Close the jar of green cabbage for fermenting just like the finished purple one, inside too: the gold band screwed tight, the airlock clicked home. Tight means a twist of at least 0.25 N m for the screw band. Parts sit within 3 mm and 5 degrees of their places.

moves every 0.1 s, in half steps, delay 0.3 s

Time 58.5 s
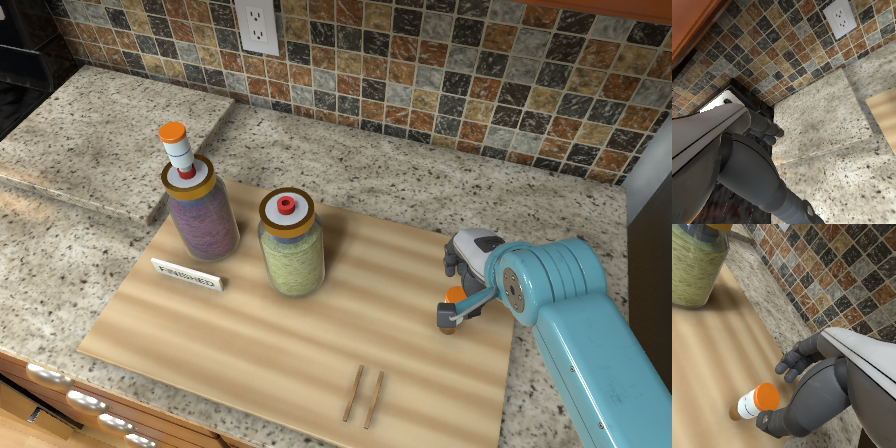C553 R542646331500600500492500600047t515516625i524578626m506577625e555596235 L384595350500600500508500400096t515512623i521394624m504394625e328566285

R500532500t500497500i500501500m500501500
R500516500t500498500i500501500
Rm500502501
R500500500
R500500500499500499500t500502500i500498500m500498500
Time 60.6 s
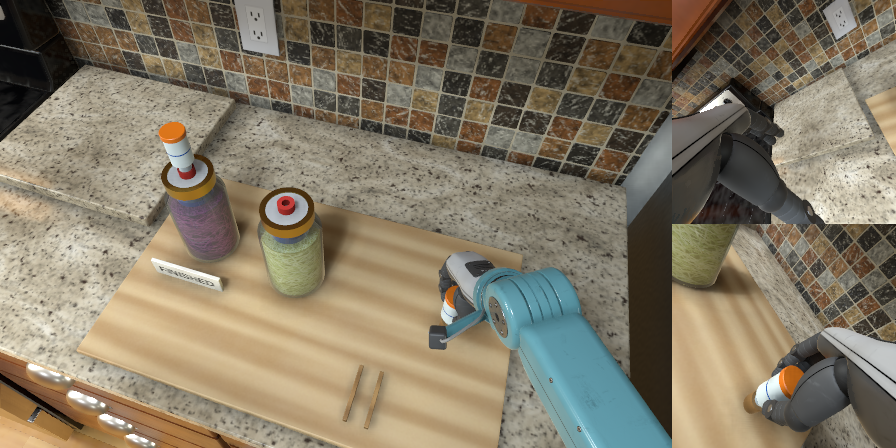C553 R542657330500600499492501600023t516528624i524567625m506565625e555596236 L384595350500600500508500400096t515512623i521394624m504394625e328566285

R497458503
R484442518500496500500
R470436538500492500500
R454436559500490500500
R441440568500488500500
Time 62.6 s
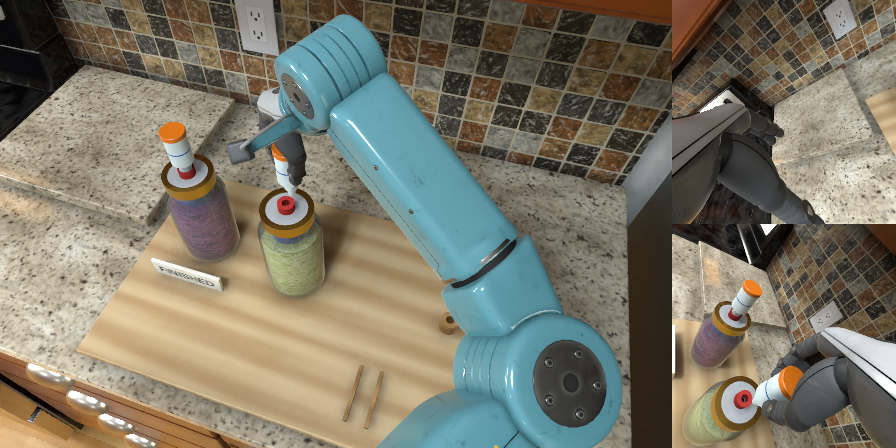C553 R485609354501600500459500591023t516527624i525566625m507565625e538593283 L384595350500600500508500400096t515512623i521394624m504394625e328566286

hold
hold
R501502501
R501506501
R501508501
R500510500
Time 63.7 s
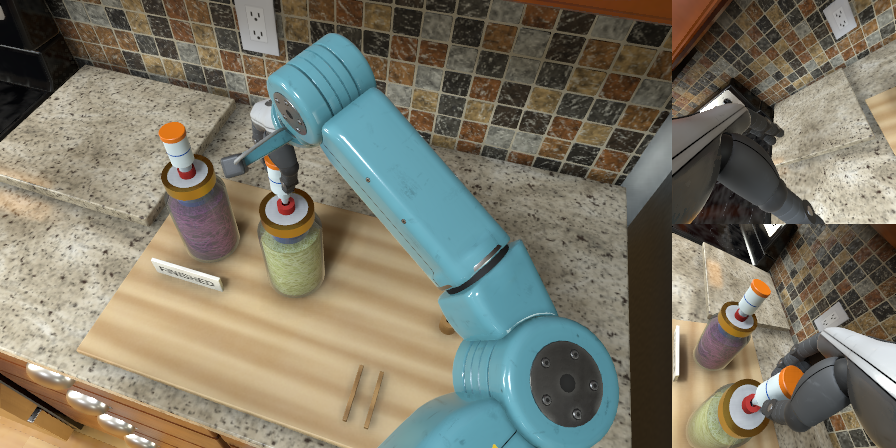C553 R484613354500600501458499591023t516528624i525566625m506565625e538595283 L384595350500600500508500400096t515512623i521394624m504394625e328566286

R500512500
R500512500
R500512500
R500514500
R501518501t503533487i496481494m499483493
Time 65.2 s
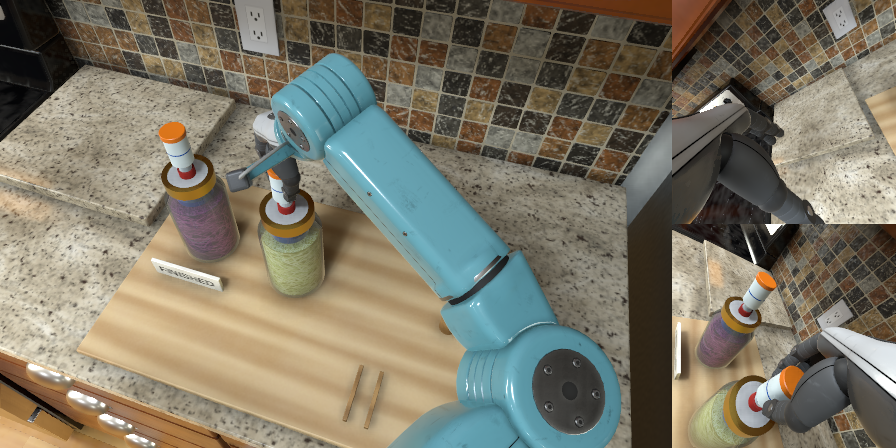C553 R484617354499600501458499591023t515528624i523566625m504564625e539597282 L384595350500600500508500400096t515512623i521394624m504394625e328566285

R501500501499500499500
R501496501
hold
R501496501
hold
hold
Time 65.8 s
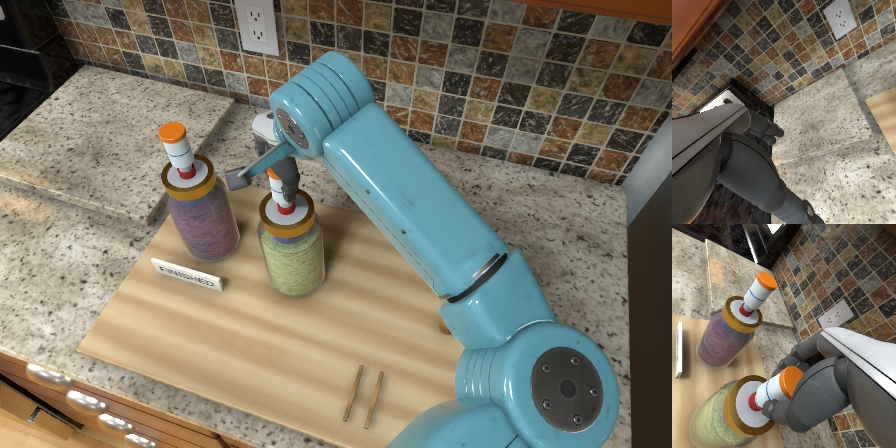C553 R484617354500600500458500591023t515528624i523566625m504564625e539597282 L384595350500600500508500400096t515512623i521394624m504394625e328566285

R500500500
hold
hold
hold
Rt504539482
R500500500
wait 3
Rt502525491i499488496m501488495
Rt500504499i500498499m500498499
Rt500499500i500501500m500501500
Rt500499500i499501500m499501500
Rt500499500i499502500m500502500
Rt500498500i500502500m500502500
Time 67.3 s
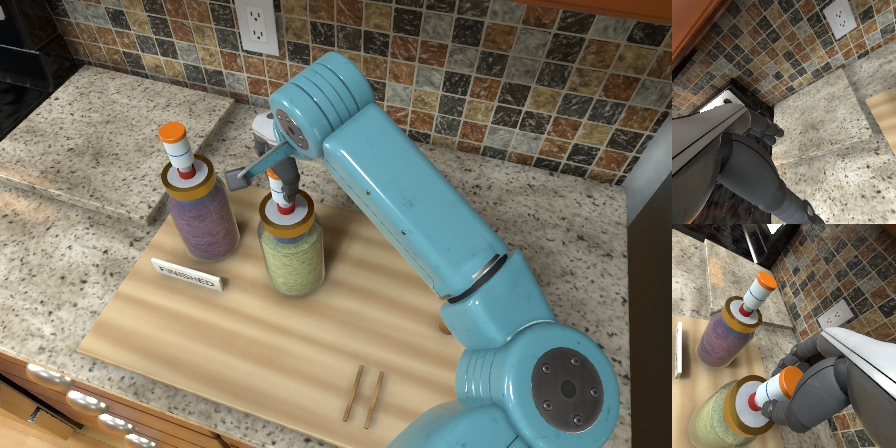C553 R484617354500600500458500591027t516525624i524568625m504566625e539597282 L384595350500600500508500400096t515512623i521394624m504394625e328566285

Rt500493500i500508500m500507500
Rt500490500i500510500m501510500
Rt500493500i500506500m502508500
hold
hold
hold
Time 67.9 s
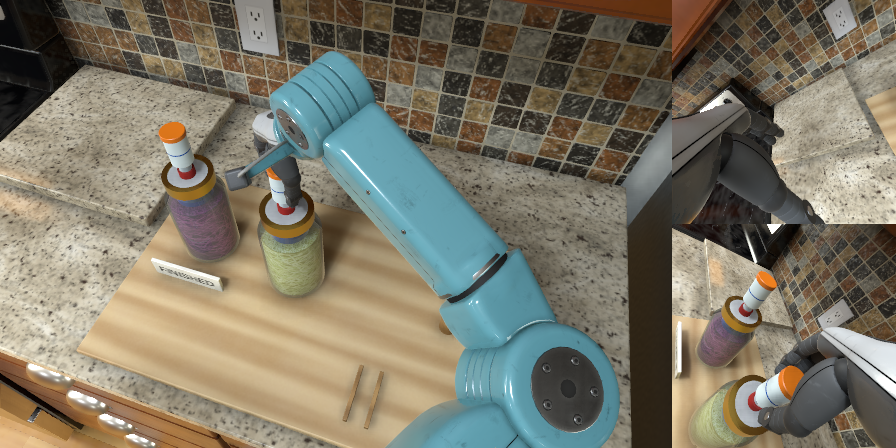C553 R484617354500600500458500591045t515516624i523578625m505576625e539597282 L384595350500600500508500400096t515512623i521394624m504394625e328566285

R500496500
R500484500
R501466501t500496500i501504500m500505500
R500446500i501505500
R499426496i500503500
R492410486t500493500i500507500m500507500
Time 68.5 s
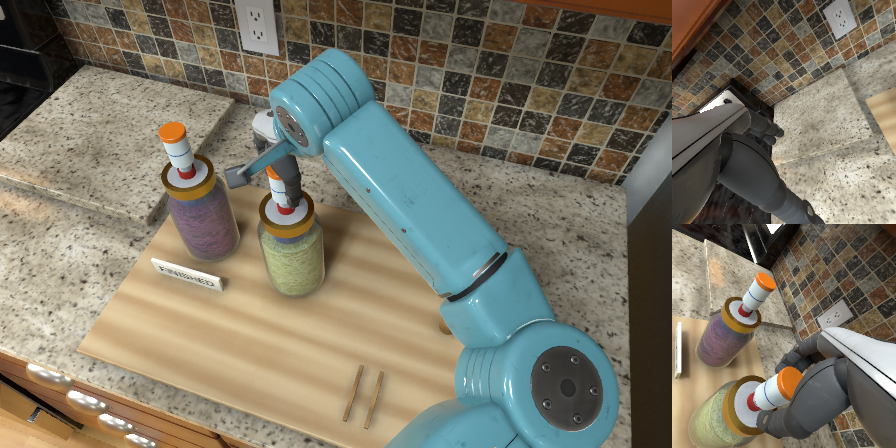C553 R484616354500600500458500591047t515516624i523578625m506577625e539596282 L385595350500600500508500400096t515512623i521394624m504394625e328566285

R482416467t500496500i500503500m500503500
R467448440t500492500i500508500m500507500
R458488421t500493500i500507500m500507500
R458520416e520498478
R460534424
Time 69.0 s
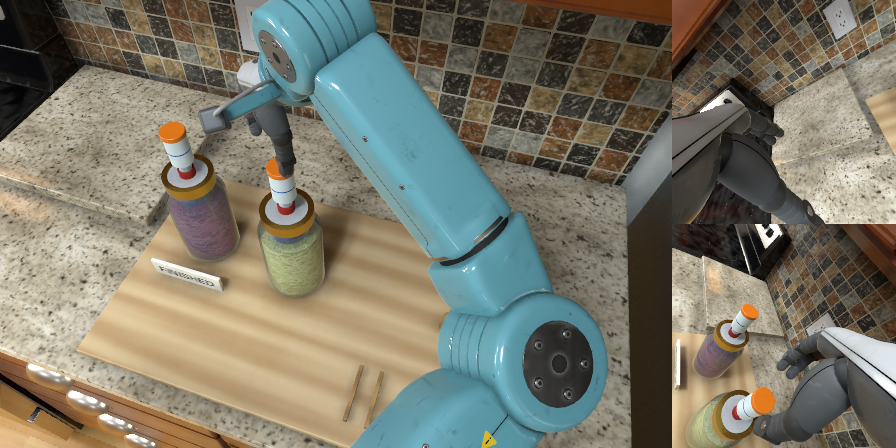C553 R482597351500600500458500591062t515509624i524585625m506585625e535589286 L384595350500600500508500400096t515512623i521394624m504394625e328566285

R469534439
R478524457497500500500
R488512479
hold
hold
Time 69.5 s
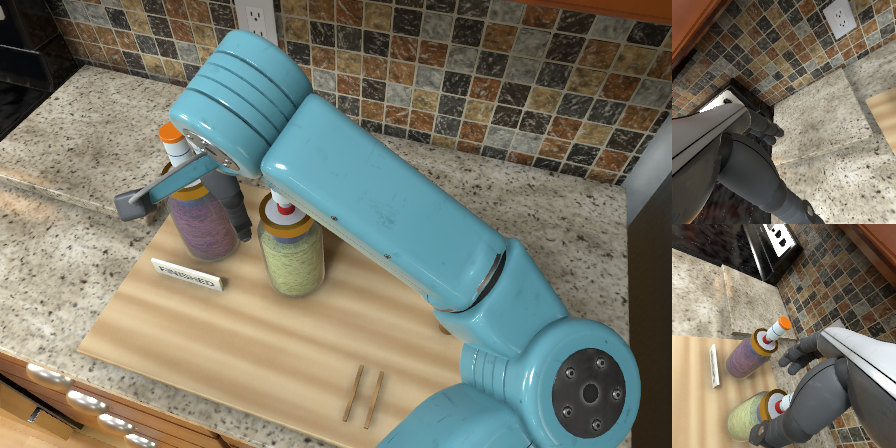C553 R472600331500600501458499591075t515502624i524592625m506592625e539589281 L384595350500600500508500400096t515512623i521394624m504394625e328566286

R501500501
hold
hold
hold
hold
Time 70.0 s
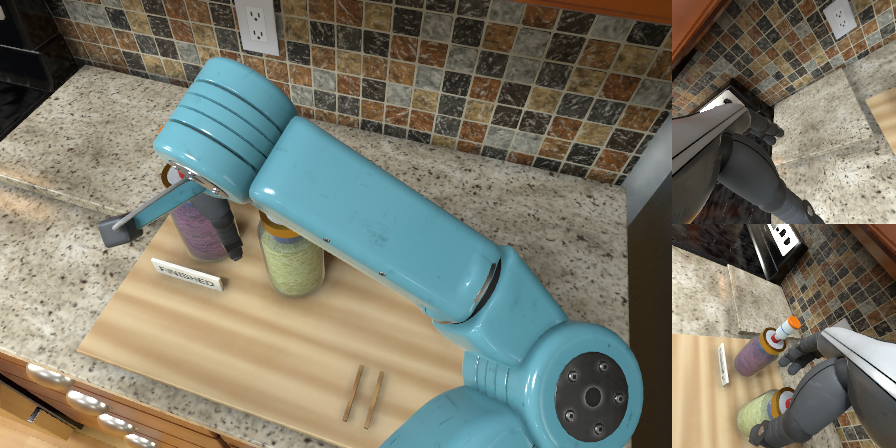C553 R471602328500600500458500591075t515502624i524592625m506592625e539589281 L384595350500600500508500400096t515512623i521394624m504394625e328566286

hold
hold
hold
hold
hold
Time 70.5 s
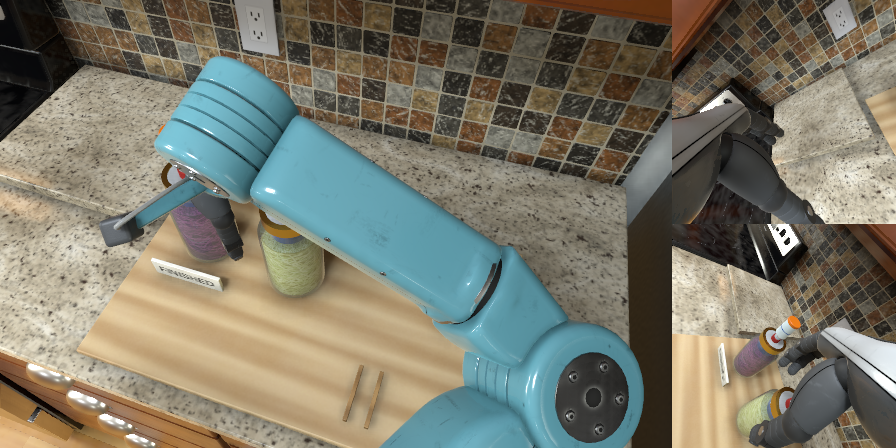C553 R471602328500600500458500591075t515502624i524592625m506592625e539589281 L384595350500600500508500400096t515512623i521394624m504394625e328566286

hold
hold
hold
hold
hold
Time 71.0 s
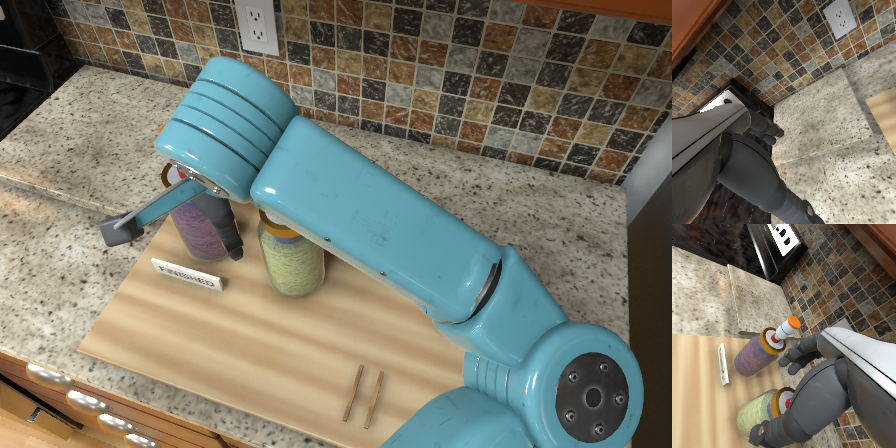C553 R471602328500600500458500591075t515502624i524592625m506592625e539589281 L384595350500600500508500400096t515512623i521394624m504394625e328566286

done
